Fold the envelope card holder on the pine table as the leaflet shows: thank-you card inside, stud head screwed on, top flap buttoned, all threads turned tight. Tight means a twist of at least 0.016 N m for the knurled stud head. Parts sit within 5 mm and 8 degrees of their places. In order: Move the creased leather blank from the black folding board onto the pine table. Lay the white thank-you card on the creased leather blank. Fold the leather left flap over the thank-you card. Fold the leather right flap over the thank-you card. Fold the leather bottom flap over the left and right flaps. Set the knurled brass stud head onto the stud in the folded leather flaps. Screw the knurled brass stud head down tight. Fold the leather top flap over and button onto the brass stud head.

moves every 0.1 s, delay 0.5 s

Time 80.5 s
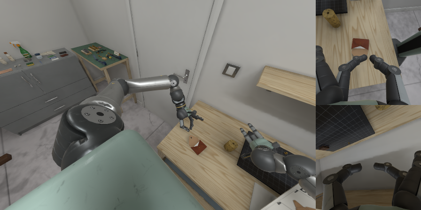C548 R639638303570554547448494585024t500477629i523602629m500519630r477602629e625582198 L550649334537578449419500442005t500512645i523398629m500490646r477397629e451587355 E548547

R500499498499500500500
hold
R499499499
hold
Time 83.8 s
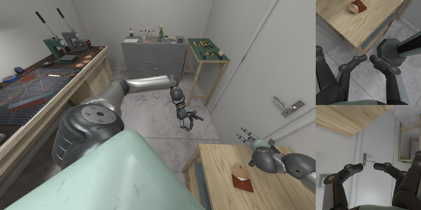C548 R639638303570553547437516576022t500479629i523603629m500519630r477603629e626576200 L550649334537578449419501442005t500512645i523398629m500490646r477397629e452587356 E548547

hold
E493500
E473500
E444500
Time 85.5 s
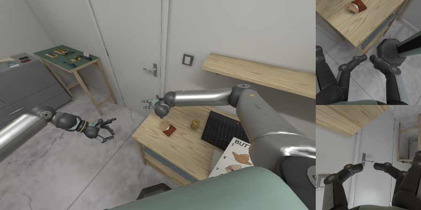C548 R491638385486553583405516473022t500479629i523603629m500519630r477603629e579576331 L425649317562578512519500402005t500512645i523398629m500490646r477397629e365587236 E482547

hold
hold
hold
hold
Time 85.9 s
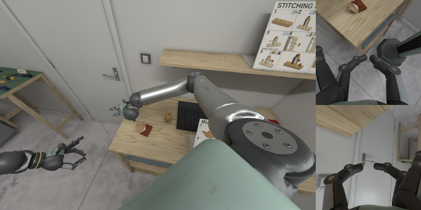C548 R446638376462553576417516447022t500479629i523603629m500519630r477603629e545576350 L403649291556578530547500412005t500512645i523398629m500490646r477397629e368587197 E466547

R501502499e499503500 L501502499e500504503
R501509499e499509500 L501509499e500510503
R501516499e498515500 L501516500e500517503
R501521500e498518500 L501521500e500521503
R501524500e498519500 L501524500e501523503
R501522499e498519500 L502522500e501522503
R501518499e499519500 L502519499e500520502
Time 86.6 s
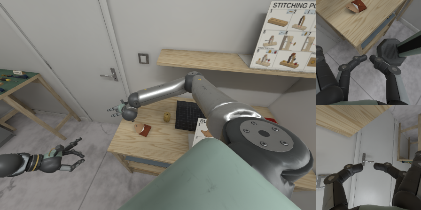C548 R444638375461553575417516446022t500479629i523603629m500519630r477603629e544576350 L402649290555578530548501412005t500512645i523398629m500490646r477397629e369587195 E465547

R502518499e499519500 L501518499e500520502
R502519499e499519500 L501519499e500521503
R501519499e499520500 L501519500e500521503
R500519500e499520500 L501519500e500521503
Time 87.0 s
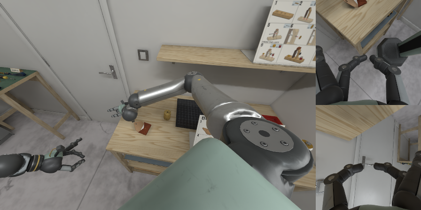C548 R444640375462553575417516446022t500479629i523603629m500519630r477603629e544576350 L402651290555578530548500412005t500512645i523398629m500490646r477397629e369588195 E465547

R501518500e499519500 L501518500e500520502
R501519499e499519500 L501518499e500520502
R501516499e499519500 L501516499e500519502
R501511499e500519500 L501511499e499517502
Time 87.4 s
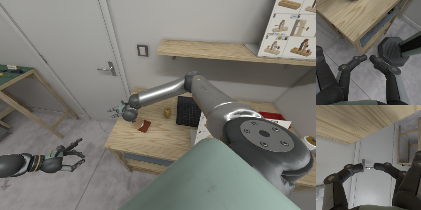C548 R444640375461553575417516446022t500479629i523603629m500519630r477603629e544577350 L402651290555578530548500412005t500512645i523398629m500490646r477397629e369589196 E465547

R501504499e499511500 L501504500
hold
R501498500
hold
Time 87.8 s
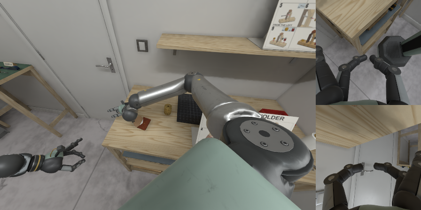C548 R444640375461553575417516446022t500479629i523603629m500519630r477603629e544576350 L402651291555578530548500412005t500512645i523398629m500490646r477397629e369588195 E465547

hold
R505498503499499501500 L501500499
R510495508498498502500
R518491516496497504500
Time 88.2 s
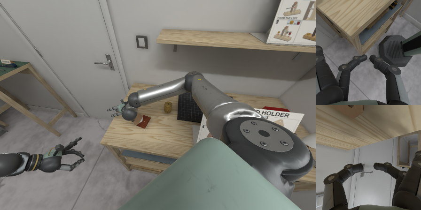C548 R444638375461553575417516446022t500479629i523603629m500519630r477603629e544576350 L402649291555578531548501412005t500512645i523398629m500490646r477397629e369587195 E465547

R525488522494496505500
R532488526493496504500
R537490527493497501500e545483495
R540492526493498499500e540485492
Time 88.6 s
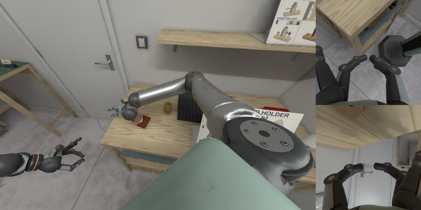C548 R445638376461554575417515446022t500479629i523603629m500519630r477603629e545575350 L402649291555578530548500412005t500512645i523398629m500490646r477397629e369587196 E465547

R542495525494499497500e535488490
R542498523494500495500
R543500521494501493500
R543501520494502493500
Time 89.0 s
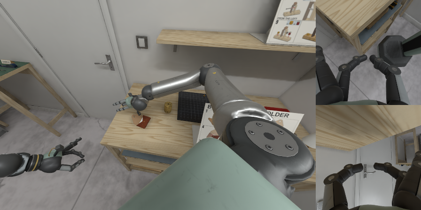C548 R454634385454557568420506441022t500479629i523603629m500519630r477603629e562566351 L402649290555578530548501412005t500512645i523398629m500490646r477397629e369587195 E465547

R543503519494502493500
R543504518495503492500
R544504518495503492500
R544505517495503493500
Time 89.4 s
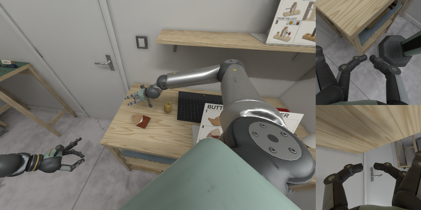C548 R472632395455565562421503439022t500479629i523603629m500519630r477603629e578560346 L402649291555578530548500412005t500512645i523398629m500490646r477397629e368587195 E465547

R544506516495503493500e510495496
R544507515496504493500
R544507515496504494500
R545508514495504495500
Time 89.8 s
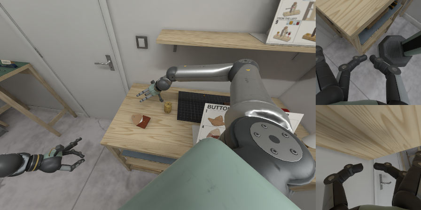C548 R492634404465575557420507441022t500479629i523603629m500519630r477603629e587559342 L402649291555578530548500412005t500512645i523398629m500490646r477397629e368587195 E465547

R545508514496504495500
R544508513496504496500
R544509513496504498500
R545509513496504499500
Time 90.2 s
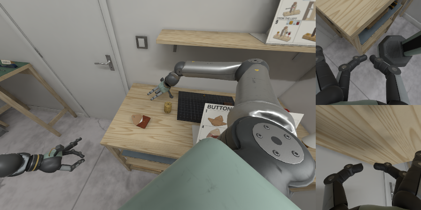C548 R511637411475582552418511444022t500479629i523603629m500519630r477603629e593557339 L402649291555578530548500412005t500512645i523398629m500490646r477397629e368587195 E465547

R545508512496504500500
R545508511495505502500
R545509510495505503500
R546509509495505505500
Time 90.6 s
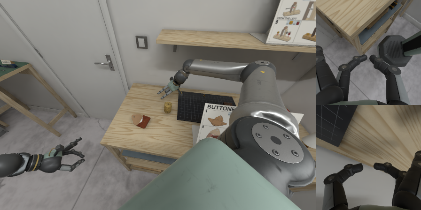C548 R531641417484587547416513448022t500479629i523603629m500519630r477603629e597558336 L402649291555578530548501412005t500512645i523398629m500490646r477397629e368587195 E465547

R546508508494505507500
R547507507493505509500
R547506505493505509500e495500504
R543504503492504508500
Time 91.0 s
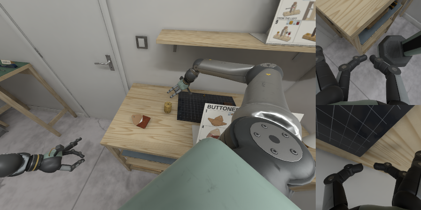C548 R554646423486590541412507454022t500479629i523603629m500519630r477603629e602559333 L402649291555578530548501412005t500512645i523398629m500490646r477397629e368587195 E465547

R538502500492504506500
R534502496491503503500
R530501494492502499500
R527500493492502494500
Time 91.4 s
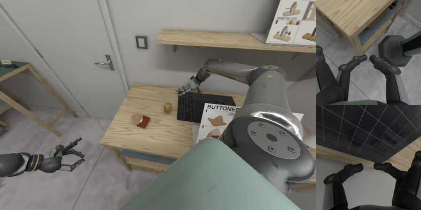C548 R574650427478592534409493460022t500479629i523603629m500519630r477603629e602560332 L402649291555578530548501412005t500512645i523398629m500490646r477397629e368587195 E465547

R527499491492501489500
R522497491493500486500
R518497491494500486500
R513498492495499489500
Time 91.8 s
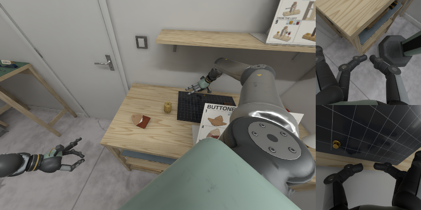C548 R589652426472593524408481466022t500479629i523603629m500519630r477603629e596561337 L402649291555578530548501412005t500512645i523398629m500490646r477397629e368587195 E465547

R507498494497499492500
R503499496
hold
hold
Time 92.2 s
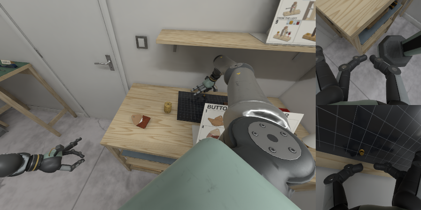C548 R602652423488598512405492469022t500479629i523603629m500519630r477603629e582563344 L402649290555578530548500412005t500512645i523398629m500490646r477397629e368587195 E465547

R499498498
hold
hold
hold
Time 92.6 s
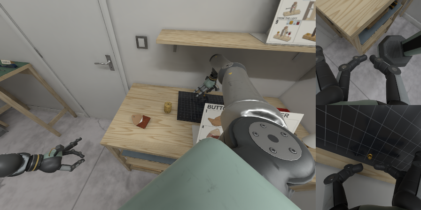C548 R605652421497600508405500468022t500479629i523603629m500519630r477603629e580563345 L402649290555578530548500412005t500512645i523398629m500490646r477397629e368587195 E465547

hold
R499499497
R498499496
hold
R499498497
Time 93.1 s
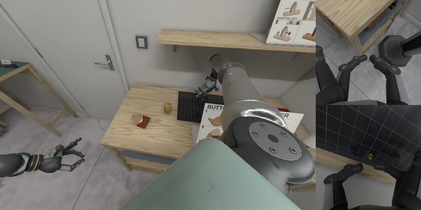C548 R605652421497600508405500468022t500479629i523603629m500519630r477603629e579563345 L402649290555578530548500412005t500512645i523398629m500490646r477397629e368587195 E465547

hold
hold
R498502496499500499500
R497506493498500499500
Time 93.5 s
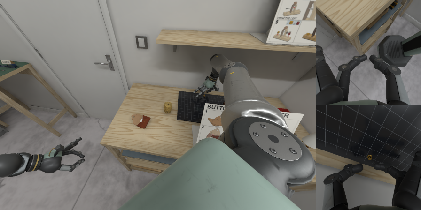C548 R605652421497600508405500468022t500479629i523603629m500519630r477603629e581563345 L402649290555578530548500412005t500512645i523398629m500490646r477397629e368587195 E465547

R497510493
R498512495499500500500e496508501
R499510497e494508502
R500506498
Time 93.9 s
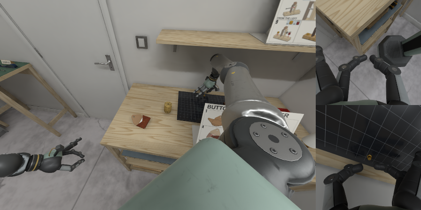C548 R605652421497600508405500468022t500479629i523603629m500519630r477603629e581562345 L402649290555578530548500412005t500512645i523398629m500490646r477397629e368587195 E465547

hold
hold
Rt500502500m500499500
Rt500506500m500495500
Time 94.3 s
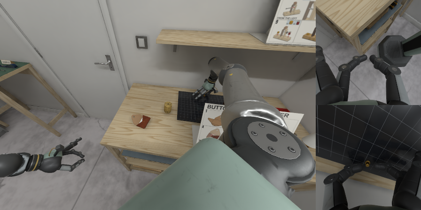C548 R604657419498600506405500468022t500479629i523603629m500519630r477603629e580564345 L402649291555578530548501412005t500512645i523398629m500490646r477397629e368587195 E465547

R499499498
Rm500495500
Rt500503500m500495500
Rm500495500
Rt500503500m500496500
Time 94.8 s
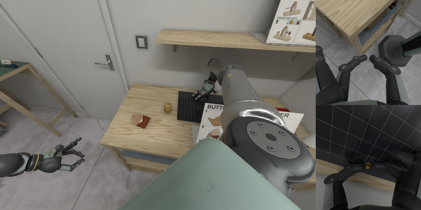C548 R604658419498600506405500468021t500480629i523603629m500519630r477603629e580566345 L402649290555578530548501412005t500512645i523398629m500490646r477397629e368587195 E465547

Rt500503500
Rt500499500
Rt500501499i500496503m500496498r500496503
R499498498i500494505m500495497r500494505
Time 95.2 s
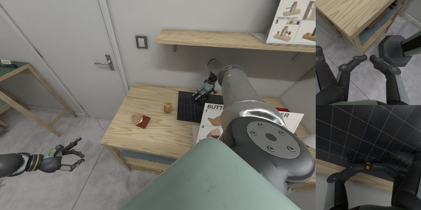C548 R604658419498600506405500468010t500485629i523603629m500513630r477603629e580566345 L402649290555578530548500412005t500512645i523398629m500490646r477397629e368587195 E465547

R500496498t500503498i500494505m500495497r500494505
R500493498i500494505r500494505
R500490498i500494505r500494505
R500488498t500503499i500494505r500493505
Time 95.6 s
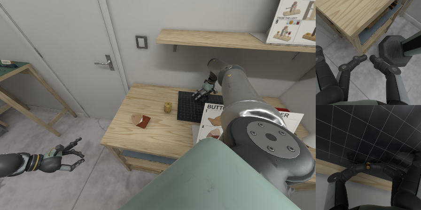C548 R604658419498600506405500468007t500486629i523602629m500510631r477602629e580566345 L402649291555578530548500412005t500512645i523398629m500490646r477397629e368587195 E465547

R500489498i500493505r500493504
R499491498r500494504
R499494498i500498501r500494504
Ri500498501r500494504
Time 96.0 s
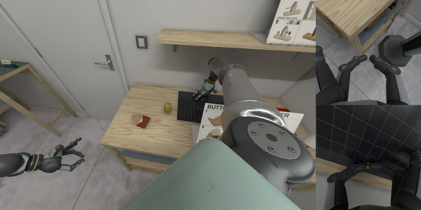C548 R604657419498600506405500468006t500486628i523596634m500510630r477596635e580565345 L402649290555578530548500412005t500512645i523398629m500490646r477397629e368587195 E465547

Ri500497501r500496502
hold
Ri500496502
Ri500496502r500499500
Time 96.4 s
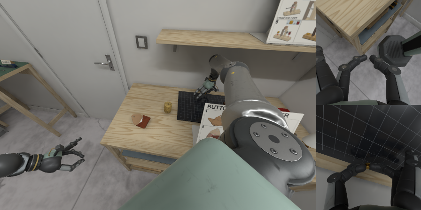C548 R604653419498600506405500468006t500486629i523589640m500510630r477588640e581562345 L402649290555578530548500412005t500512645i523398629m500490646r477397629e368587195 E465547

hold
R499497500502500503500
R497496503504499508500
R492496506506498514500
R485495508508497517500
R478495507508497515500
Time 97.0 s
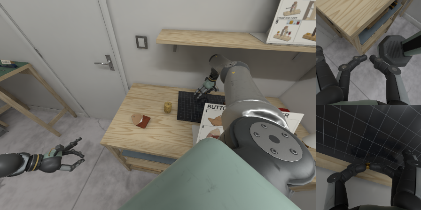C548 R604653419498600506405500468006t500486629i523583642m500510630r477583643e581562345 L402649290555578530548500412005t500512645i523398629m500490646r477397629e368587195 E465547

R471496506507497512500
R465496504506496508500
R460497502505496505500
R457497500505496503500
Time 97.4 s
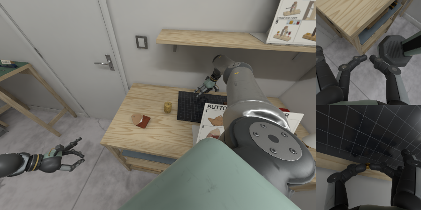C548 R601652422483598512407488466006t500486629i523582643m500510630r477582643e584562344 L402649290555578530548501412005t500512645i523398629m500490646r477397629e368587195 E465547

R455497499504496501500
R454497498503495500500
R453498496503494499500
R455499495502494498500
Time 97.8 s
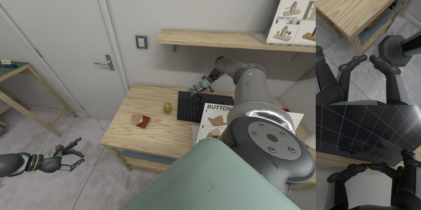C548 R585651425466592521412477458006t500486629i523582643m500510630r477582643e594561338 L402649290555578530548500412005t500512645i523398629m500490646r477397629e368587195 E465547

R455498494502494497500
R454498492502492497500e487495509
R454498491502491496500
R455497490502491495500
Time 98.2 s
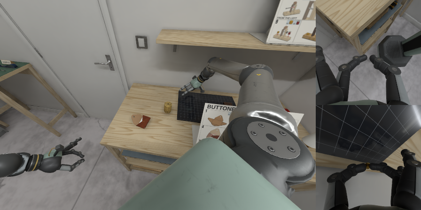C548 R565650425465591523415480451006t500486629i523582643m500510630r477582643e596561336 L402649291555578530548500412005t500512645i523398629m500490646r477397629e368587195 E465547

R455498489501490495500
R456498488501488495500
R456498486502486494500
R457497484502485494500
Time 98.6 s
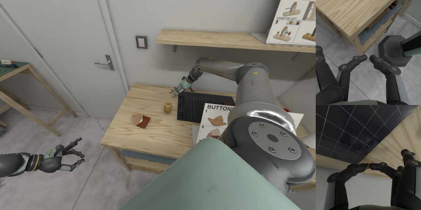C548 R547650423467592522420484442006t500486629i523582643m500510630r477582643e594560338 L402649291555578530548500412005t500512645i523398629m500490646r477397629e368588195 E465547

R457496483502483494500
R459496481502480494500
R460496479502477495500e472492510
R461496476503474495500
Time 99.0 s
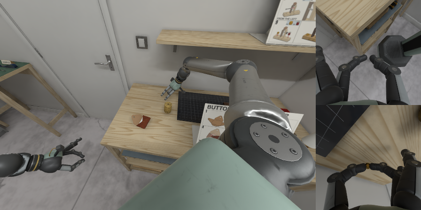C548 R527650419471594518430492429006t500486629i523582643m500510630r477582643e586559343 L402650290555578530548500412005t500512645i523398629m500490646r477397629e368588195 E465547

R462495474504470495500
R466495471504466495500
R470496470504463495500
R474496469505461496500
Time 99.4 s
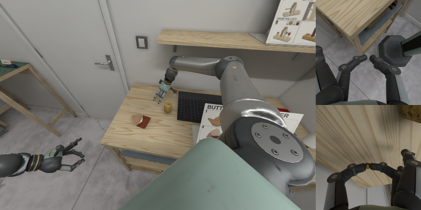C548 R507649410475596513456501410006t500486629i523582643m500510630r477582643e572557348 L402649290555578530548500412005t500512645i523398629m500490646r477397629e368587195 E465547

R479496470505461497500e486490502
R485497472505461498500e489489501
R488497472506460498500e491489500
R491498473506460498500
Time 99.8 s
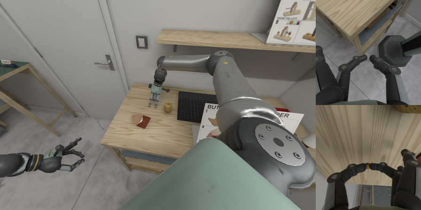C548 R493647400478597508499508400006t500486629i523582643m500510630r477582643e565554350 L402649290555578530548501412005t500512645i523398629m500490646r477397629e369587195 E465547

R492498474506460498500
R494499475506460498500
R497500476506460498500
R498500477505460498500
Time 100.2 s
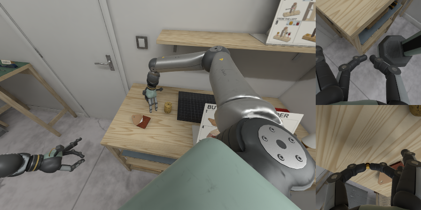C548 R484647388479598503556514418006t500486629i523582643m500510630r477582643e560550351 L402649290555578530548500412005t500512645i523398629m500490646r477397629e369587195 E465547

R498501477505459497500
R499501478505460497500e487490500
R500502479505461497500e486488499
R500502480505460497500e487496500
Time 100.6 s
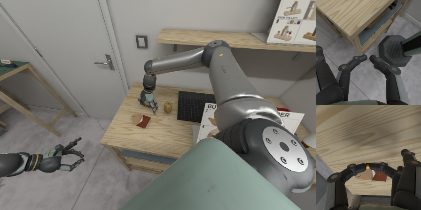C548 R480646376482598501593517467006t500486629i523582643m500510630r477582643e557545351 L402648290555578530548501412005t500512645i523398629m500490646r477397629e369587195 E465547

R500503480504460496500e488503501
R500503481503460495500e483498500
R500504482502461495500e480494499
R500503485502466495500e480493498
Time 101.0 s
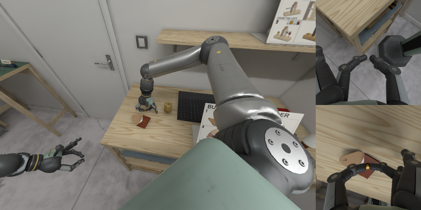C548 R479647367486599499595513528006t500486629i523582643m500510630r477582643e554542351 L402649290555578530548500412005t500512645i523398629m500490646r477397629e369588195 E465547

R500503487502471496500e482494498
R500502491501480497500
R501501495500488498500
R501500497
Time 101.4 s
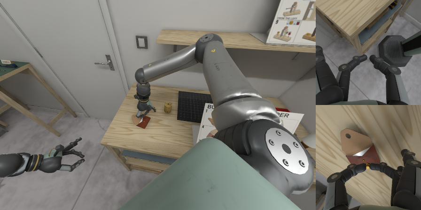C548 R479649358494600499562505578006t500486629i523582643m500510630r477582643e548540351 L402649290555578530548500412005t500512645i523398629m500490646r477397629e369587195 E465547

R501499499500499500500
hold
hold
hold
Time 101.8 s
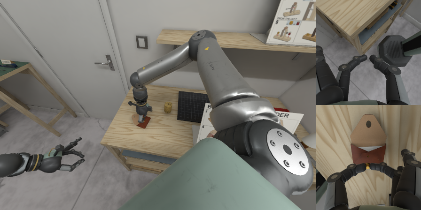C548 R479650354500600500529500596006t500486629i523582643m500510630r477582643e542537350 L402649291555578530548501412005t500512645i523398629m500490646r477397629e369587196 E465547

hold
R502500500
R502500501
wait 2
R501503500
R501508501t500503498i500499501m500494497r500499501
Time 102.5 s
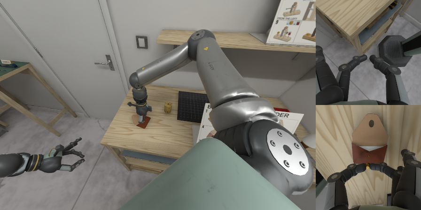C548 R479650354500600500526500597006t500486629i523582643m500510630r477582643e541537350 L402649290555578530548500412005t500512645i523398629m500490646r477397629e369587195 E465547

R500512501t500504498i500497501r500498501
R499514502500501500500i500497502r500497502
R500512501i500497501r500497502
R501509499
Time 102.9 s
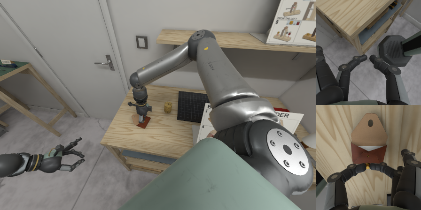C548 R479650354500600500526500597006t500486629i523582643m500510630r477582643e541537350 L402649290555578530548500412005t500512645i523398629m500490646r477397629e369587195 E465547

R501506499
R501504499
R501504499
R501505499i500499501
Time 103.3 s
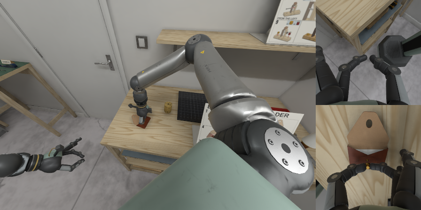C548 R479656355501600500527500596006t500486629i523580644m500510630r477581644e539540350 L402649290555578530548500412005t500512645i523398629m500490646r477397629e369587195 E465547

R501504500
R501503500499502501500
R501503500499514501500
R502503500498529501500
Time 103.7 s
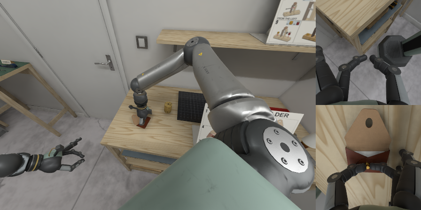C548 R478659355501600500527499596006t500486629i523579644m500510630r477580645e538542351 L402649291555578531548501412005t500512645i523398629m500490646r477397629e369587196 E465547

R503503499498543500500r500499500
R503503499499553500500
R503503498499557501500e506513502
R502503498499558501500r500497501
